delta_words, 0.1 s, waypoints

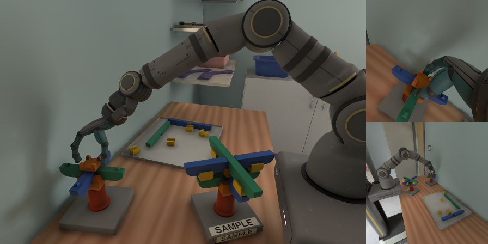R -228 318 455, -5 94 -33, -99 -1 12, 54, tips 13 7 104, 18 71 105, 3 75 105. Base. Camera 492, 1 42 91, 100 -2 0

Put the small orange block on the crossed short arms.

R right 7 up 28 away 30 tipnear 1 close 6t500503500i500498500m500495500 B500499500
